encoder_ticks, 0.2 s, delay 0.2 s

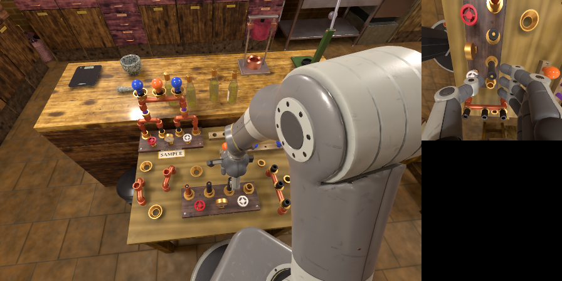R joints -58 23 -11 130 1 33 -7, 326 297 183, -1 -1 -100, 79 62 -1, 30, tips 0 -28 176, 30 25 178, 0 26 178, -30 25 178. Torso joints 844. Base. Head 32 55. Camera 1 195 922, 48 30 -82, 53 -85 0
1386,2312,1921,3525,2059,2424,1969,30,0,-28,176,30,25,178,0,26,178,-30,25,178,844,0,0,2048,2415,2677

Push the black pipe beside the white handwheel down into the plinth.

1387,2311,1921,3521,2055,2436,1966,30,0,-28,176,30,25,178,0,26,178,-30,25,178,844,0,0,2048,2414,2677
